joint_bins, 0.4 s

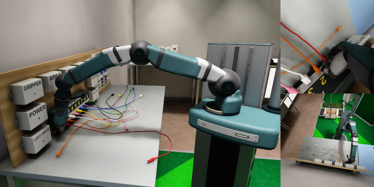R joints 59 64 53 48 -100, 398 -624 61, -34 -58 -74, 69 39 -62, 2, tips 19 34 107, 19 55 108, 7 45 62. Torso joints 635. Base. Camera 814 201 491, -74 -60 -31, -63 78 -1

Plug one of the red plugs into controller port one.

128 135 113 140 131 0 128 128 128 128 128 128 128 128 128 128 128 128 128
